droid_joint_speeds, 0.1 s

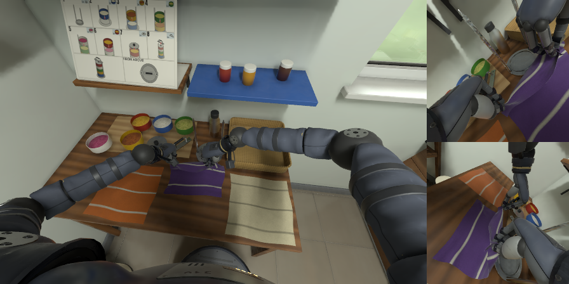R joints 74 11 -112 73 106 -30 -39, 498 76 104, 0 -1 -100, 4 100 -1, 0, tips 15 43 125, 21 55 127, 3 52 126, -13 47 122, -28 49 110. L joints 19 51 -46 104 26 -51 39, 499 252 90, 0 0 -100, -98 18 0, 0, tips 15 -37 125, 22 -51 126, 4 -49 125, -12 -47 122, -27 -49 109. Torso joints 847. Base. Head 8 52. Camera 125 11 751, 61 9 -79, 14 -99 0

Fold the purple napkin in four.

[0.15, 0.00, -0.31, 0.29, -0.15, 0.28, 0.38, 1.00, 0.000, 0.000, 0.000, 0.000, 0.000, 0.000, 0.000, 0.000, 0.000, 0.000, 0.000, 0.000, 0.000, 0.000, 0.000, -0.20, 0.11, 0.03, 0.18, -0.13, 0.03, 0.14, 1.00, 0.000, 0.000, 0.000, 0.000, 0.000, 0.000, 0.000, 0.000, 0.000, 0.000, 0.000, 0.000, 0.000, 0.000, 0.000, -0.002, 0.000, 0.000, 0.00, 0.00, 0.00]
